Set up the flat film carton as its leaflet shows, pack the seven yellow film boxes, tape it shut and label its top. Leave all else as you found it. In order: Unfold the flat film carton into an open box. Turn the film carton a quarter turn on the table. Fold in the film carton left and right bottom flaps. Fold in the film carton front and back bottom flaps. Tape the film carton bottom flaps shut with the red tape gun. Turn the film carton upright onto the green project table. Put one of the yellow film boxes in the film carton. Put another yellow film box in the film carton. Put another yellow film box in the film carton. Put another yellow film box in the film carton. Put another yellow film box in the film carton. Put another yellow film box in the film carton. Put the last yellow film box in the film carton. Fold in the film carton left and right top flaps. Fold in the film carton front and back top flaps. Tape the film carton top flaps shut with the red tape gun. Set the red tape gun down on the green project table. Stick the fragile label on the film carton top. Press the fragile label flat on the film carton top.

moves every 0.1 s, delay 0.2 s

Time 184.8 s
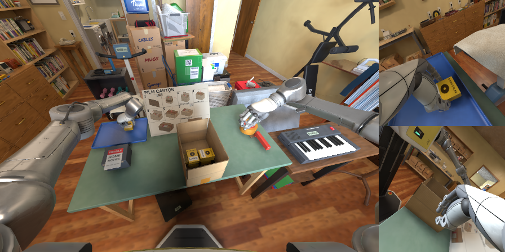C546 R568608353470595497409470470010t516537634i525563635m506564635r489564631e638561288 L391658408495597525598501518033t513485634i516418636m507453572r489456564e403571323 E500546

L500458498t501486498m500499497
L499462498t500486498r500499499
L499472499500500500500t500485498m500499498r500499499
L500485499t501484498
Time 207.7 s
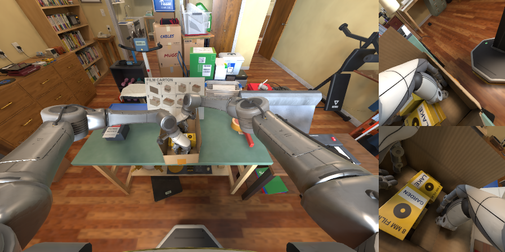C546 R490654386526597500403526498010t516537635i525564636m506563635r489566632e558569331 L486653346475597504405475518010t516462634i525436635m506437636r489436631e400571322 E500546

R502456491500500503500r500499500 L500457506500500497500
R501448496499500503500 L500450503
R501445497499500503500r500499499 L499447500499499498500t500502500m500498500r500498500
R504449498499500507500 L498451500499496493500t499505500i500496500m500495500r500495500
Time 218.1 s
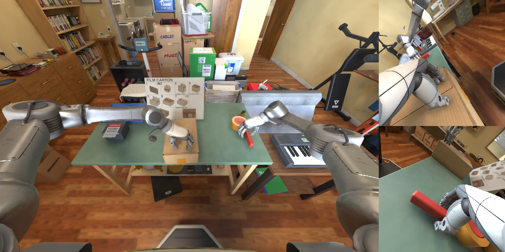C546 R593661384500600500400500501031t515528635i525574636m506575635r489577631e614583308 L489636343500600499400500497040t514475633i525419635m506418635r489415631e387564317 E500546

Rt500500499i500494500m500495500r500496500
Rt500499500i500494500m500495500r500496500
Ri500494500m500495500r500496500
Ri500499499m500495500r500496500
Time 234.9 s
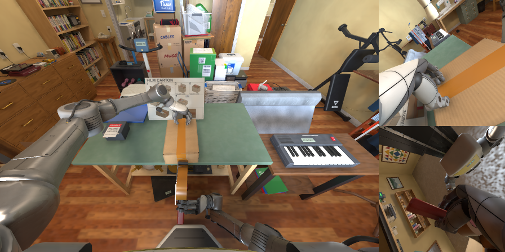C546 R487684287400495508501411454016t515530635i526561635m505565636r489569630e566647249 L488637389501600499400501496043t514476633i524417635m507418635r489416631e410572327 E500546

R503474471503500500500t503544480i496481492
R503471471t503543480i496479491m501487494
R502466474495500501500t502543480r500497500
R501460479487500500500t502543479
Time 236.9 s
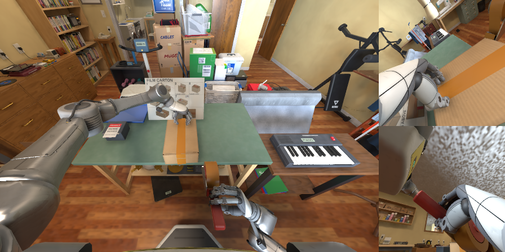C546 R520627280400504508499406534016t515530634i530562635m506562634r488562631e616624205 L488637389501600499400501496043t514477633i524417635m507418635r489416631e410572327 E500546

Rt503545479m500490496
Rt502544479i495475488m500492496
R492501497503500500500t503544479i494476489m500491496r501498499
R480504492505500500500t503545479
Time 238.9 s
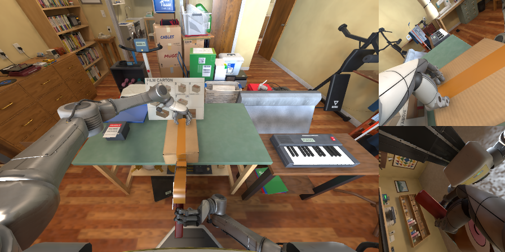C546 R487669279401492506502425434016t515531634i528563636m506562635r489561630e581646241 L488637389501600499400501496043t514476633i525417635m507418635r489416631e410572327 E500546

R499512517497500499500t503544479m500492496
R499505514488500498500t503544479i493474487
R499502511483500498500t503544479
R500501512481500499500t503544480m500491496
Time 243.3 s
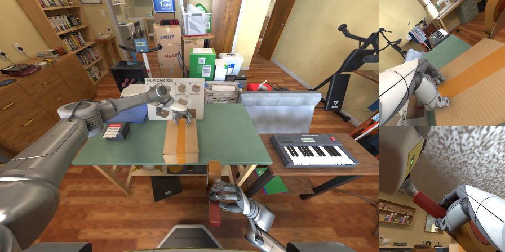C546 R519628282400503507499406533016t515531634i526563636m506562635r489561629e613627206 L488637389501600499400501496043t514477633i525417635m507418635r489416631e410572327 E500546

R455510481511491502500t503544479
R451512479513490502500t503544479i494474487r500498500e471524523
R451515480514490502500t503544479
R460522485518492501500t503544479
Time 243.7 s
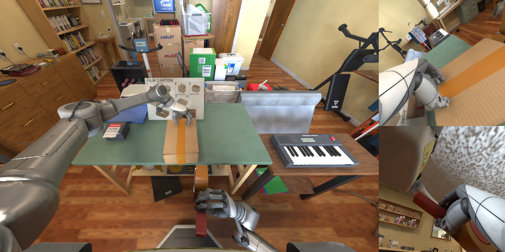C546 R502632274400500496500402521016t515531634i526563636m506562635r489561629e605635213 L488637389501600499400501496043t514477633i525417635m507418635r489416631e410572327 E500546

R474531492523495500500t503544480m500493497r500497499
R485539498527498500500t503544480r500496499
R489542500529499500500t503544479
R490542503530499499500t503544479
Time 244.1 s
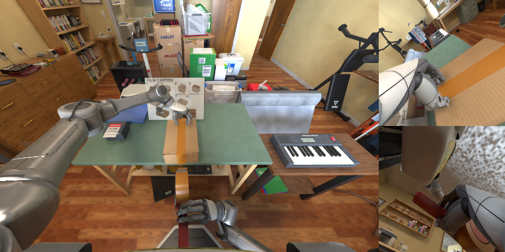C546 R491643270401500489501400492016t515530634i527563635m506562635r489561630e594641224 L488637389501600499400501496043t514477633i525417635m507418635r489416631e410572327 E500546

R492541506530500499500t503544479
R494539513528500500500t503544479
R497536521527500500500t503544479
R498533527526500499500t503544479
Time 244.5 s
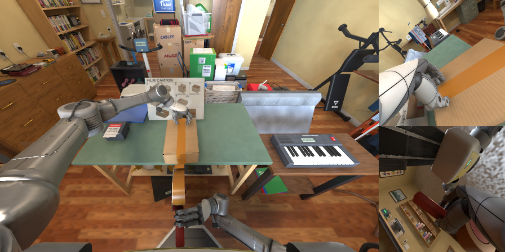C546 R487661272401503490502411455016t515530634i527563635m506562635r489561630e587644238 L488637389501600499400501496043t514476633i525417635m507418635r489416631e410572327 E500546

R499531529524500499500t503544479i494474487
R499526525515499499500t503544479r500496498
R500517520502500498500t503544480
R499509515491500498500t503544480
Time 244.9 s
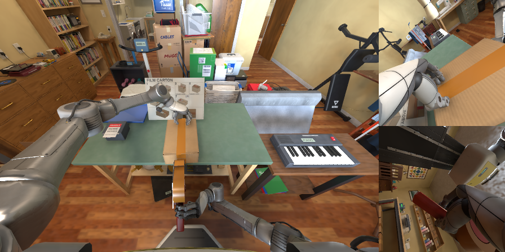C546 R487674283401505491503428430016t515531634i525563635m506562636r489560630e581644253 L488637389501600499400501496043t514477633i525417635m507418635r489416631e410572327 E500546

R499504512484500498500t503544479i496472486r500498499
R499502512483500499500t503544480i496473487
R500502511484500499500t503543480i496475487m500491496r500493497
R499501508488500499500t503543480i495476488
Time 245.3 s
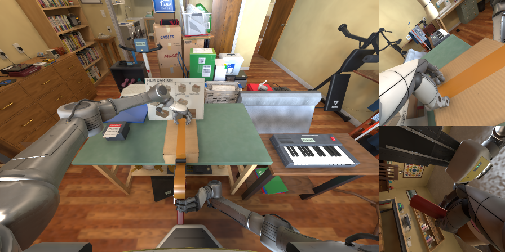C546 R487677288401504490502417444016t515531634i526561635m506564636r489566631e575645257 L488637389501600499400501496043t514476633i525417635m507418635r489416631e410572327 E500546

R500500505t503544480i496477489m500489495
Rt503544480i496478489 L498508498
R500499503497501499500t503544480
Rt503544480
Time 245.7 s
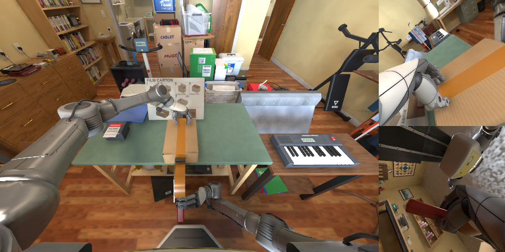C546 R487677290401504489502413451016t515530635i524561635m508565637r490569632e573645257 L488637390501600499400501496043t514477633i525417635m507418635r489416631e410572327 E500546

Rt503544479r498488495
R500500502t504544479
R500501502t504544480i495479490
R500504502t504544480
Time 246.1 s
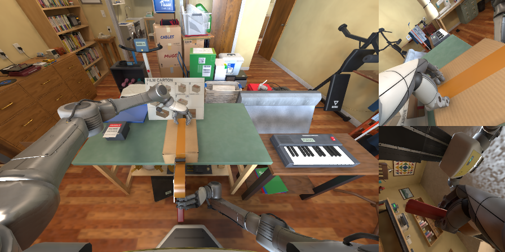C546 R487678290401504490501413451016t515530634i526560635m508565636r490569631e573645257 L488637390501600499400501496043t514477633i525417635m507418635r489416631e410572327 E500546

R499506502t504544480r499488495
R499507502t504544480i499477489
R499507502t504544480
R500507502t504544480i499478489
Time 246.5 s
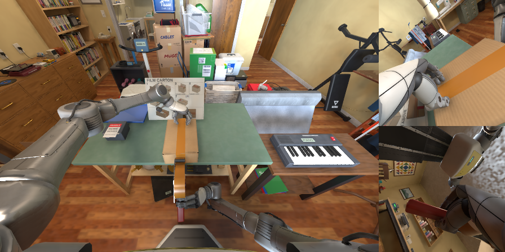C546 R486680290401504490502413451017t515530635i522561635m508565636r490569631e571645258 L488637390501600499400501496043t514477633i525417635m507418635r489416631e410572327 E500546

R500507502t504544480i496480490
R499507501t504544480
R499507501t504544480i499478490
R500507502t504545479i502477489
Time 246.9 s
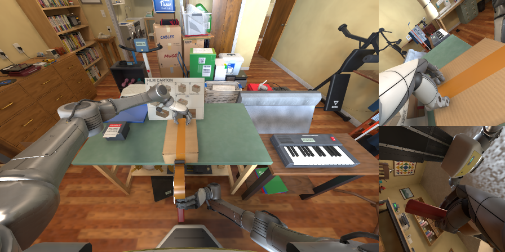C546 R486683290401504490502413451017t515530635i519561634m507565636r490569631e568645260 L488637389501600499400501496043t514477633i525417635m507418635r489416631e410572327 E500546

R500506502t504545479m499489495
R499502499t503544480i498479490
R500495494498500499500t504544480i496481491
R502487487499500499500t504544479i495482491
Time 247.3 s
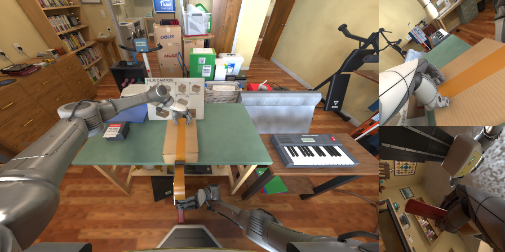C546 R486686289401504490501413451016t515530635i527560635m508565636r490569631e565645261 L488637389501600499400501496043t514477633i525417635m507418635r489416631e410572327 E500546

R503479480500500500500t504544480i496481491
R503474475500500500500t504544480i499478489r500491496
R503472472501500501500t504544479i495479490r500494498
R503468474497500501500t504545479i493482491m499492497r500495498
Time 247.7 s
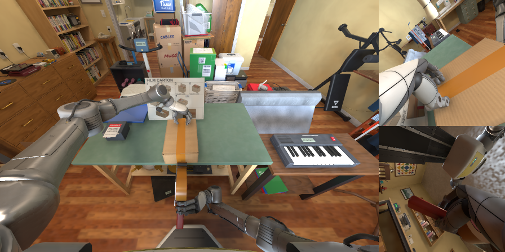C546 R487679282401505490501413451016t515530635i529560635m507563635r489564629e576646251 L488636389501600499400501496043t514477633i525417635m507418635r489416631e410572327 E500546

R502462478488500500500t504545479i495479490
R501457482481500500500t504544479i497476488r500498500
R501454485476500500500t504544479i495477489
R502452488474500501500t504544480i495477489
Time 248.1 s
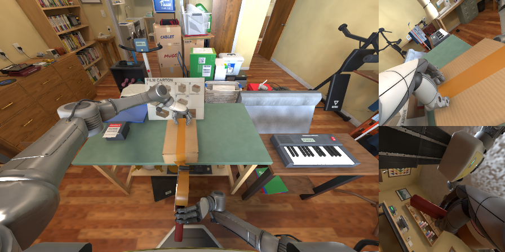C546 R487664273401505489500407464016t515530634i526562635m506563635r488563629e586645237 L488637389501600499400501496043t514477633i525417635m507418635r489416631e410572327 E500546

R503451491473500501500t504544480i494478490r500495498e513494460
R504451496474501500500t504545479i493479490
R506451504474501500500t504545479
R517457511478501501500t504545479
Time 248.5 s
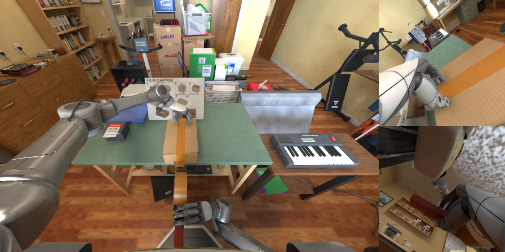C546 R488644270401501488499400501016t515530635i528561635m506562635r488562629e592642222 L488636389501600499400501496043t514477633i525417635m507418635r489416631e410572327 E500546

R533468516484501501500t504544479i496476488r500498499
R546479518490501501500t504545479i497475488r500499500
R553487519494501501500t504544479i497474488
R552490518496500501500t504544479
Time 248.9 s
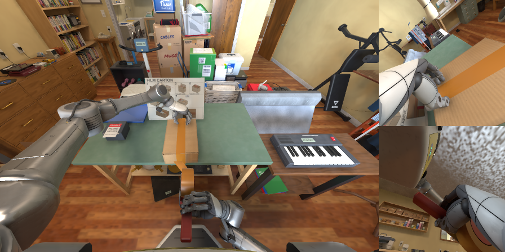C546 R500631276401498489498404527016t515531634i523563635m506562635r488560628e603636216 L488636389501600499400501496043t514477633i525417635m507418635r489416631e410572327 E500546

R546492517497500500500t504544479
R532494512t504544479r500498500
R515497505t503544479
R503498501t503544479
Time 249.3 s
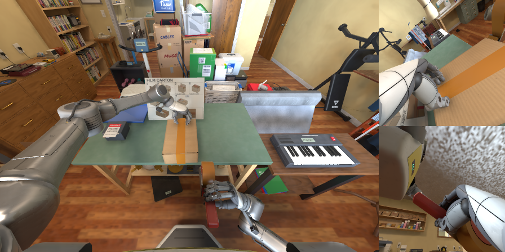C546 R519628282401498489498406533016t515531634i524563635m506562635r488560629e615629217 L487636389501600499400501496043t514477633i525417635m507418635r489416631e410572327 E500546

Rt503544479
R499499500501500500500t503544479r500497499
R502498505499500500500t503544479 L498506498t499505500i500499500m500498500
R506494513497500500500t503544479 L498502498t499507500i500497500m500496500r500498500
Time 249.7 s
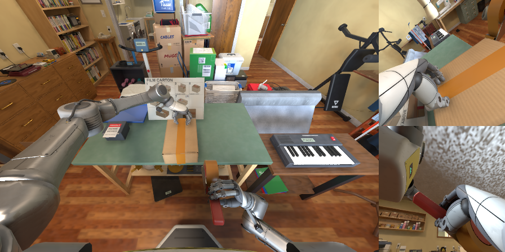C546 R520627282401497489499406533016t515531634i524563635m506562635r488560629e615629217 L488636389501600499400501496043t514477633i525417635m507418635r489416631e410572327 E500546

R513488525494499501500t503544479 L498495498t498509500i500495500m500494500r500496500
R520483536490499501500t503544479 L498486498t499507501m500494501r500495500
R525480544487498501500t503544479e513492524 L493479496i500497500
R528478547486498501500t503544479e513490526 L483478492
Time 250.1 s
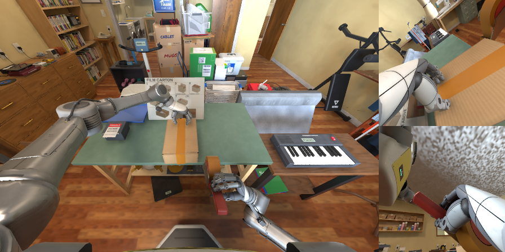C546 R525623292401495488500410543016t515531634i524563635m506562635r488560629e619627221 L487634389500600499400500496056t513485634i525413635m507413635r489412631e409570326 E500546

R526479549486499500500t503544479i497474487 L471480489500501500500
R523480551485499499500t503544479 L462482487
R520482555484499498500t503544479 L457484486499502499500
R517485558484499497500t502544480i498473487 L455485486
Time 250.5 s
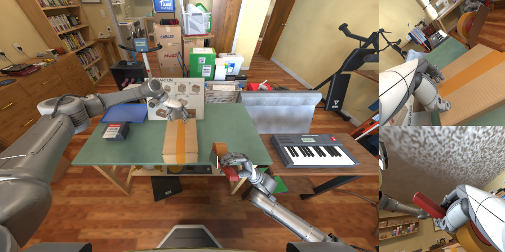C546 R536616312401492486498421562016t515531634i523563635m506562635r488560629e624622232 L477627385499600500400499497059t512487634i524412635m507411636r489411631e398565323 E500546

R514488560484500496500t502544479 L461487488500502500500
R513489559484500496500t502544479 L471490490
R513489558484500495500t502544479 L483493493
R513489558484500495500t502544479 L492497496
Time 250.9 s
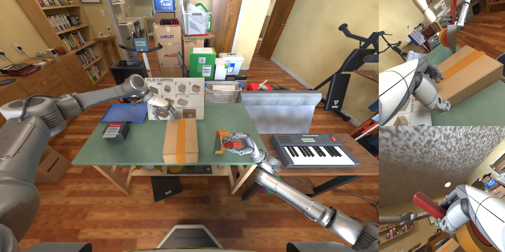C546 R543611336401493486493439579016t515531634i523563635m506562635r488560629e630615249 L462621381500600500400500499059t512487634i524412635m507411636r489411631e386561316 E500546

R513489560483499495500t502544479 L498499498499500500500
R513489562483499494500t502544480
R513488562484500494500t502544480
R513488560484500494500t501544480
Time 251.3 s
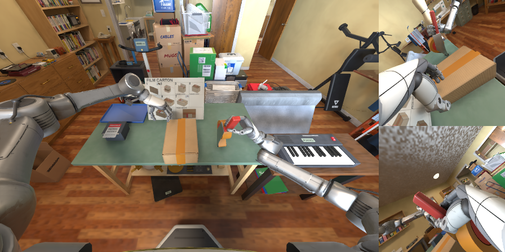C546 R548607361401495485488460591016t515531634i523563635m506562635r488560629e632604268 L459621380500600499400500499059t512487634i524412635m507411636r489411631e384561315 E500546

R512488559484500494500t501544480
R512488559484500494500t501544480
R511489551486500495500t501544480
R509491539489500496500t501543480
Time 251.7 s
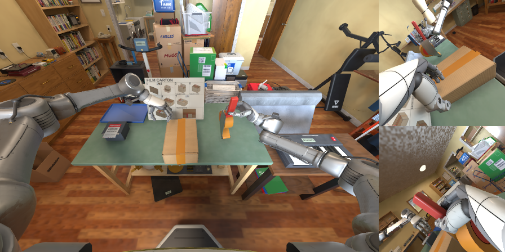C546 R553603385401498484484483597016t515531634i523563635m506563636r488561630e629590288 L459621380500600499400500499059t512487634i524412635m507411636r489411631e384561315 E500546

R505493523494500497500t501543480
R502495509t501543480
Rt501543480
R500498498500501499500t500543480
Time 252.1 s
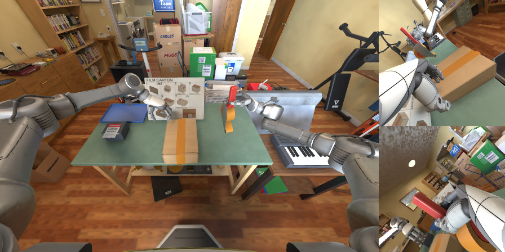C546 R556601397401500483483494598016t515531634i523563635m506563636r488561630e625584297 L460621379500600499400500499059t512487634i524412635m507411636r489411631e384561315 E500546

R499498499t500543480
Rt500543480
Rt500543480
Rt500543480
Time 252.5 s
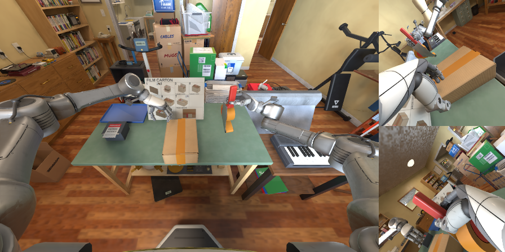C546 R556601397401500484484495599016t515531634i523563635m506563636r488561630e625584297 L459621380500600499400500499059t512487634i524412635m507411636r489411631e384561315 E500546

Rt500543480 L499499498
Rt500543480
Rt500543480
Rt500543480
Rt499543480 L499499499
Rt499543480
Rt499543480 Lt499503500i499496501m500505498r500501500
Rt499543480 Lt498510501i497488502m499520488r499517495
Rt499543480 Lt497517500i494481500m499535469r499535478
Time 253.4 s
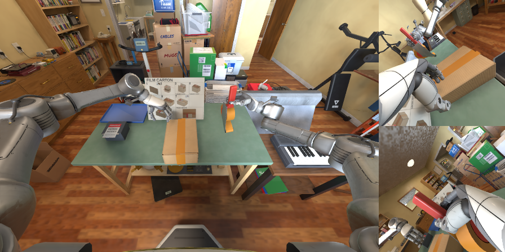C546 R556601397401500484484495599016t515531634i523563635m506563636r488561630e625584297 L459621380500600499400500499059t512487634i524412635m507411636r489411631e384561315 E500546

Rt499543480 Lt497519499i493482498m500534455r500542454
Rt499543480 Lt498513498m501518462r501527451
Rt499543480 Lm501506478
Rt499543480 Lm501501491
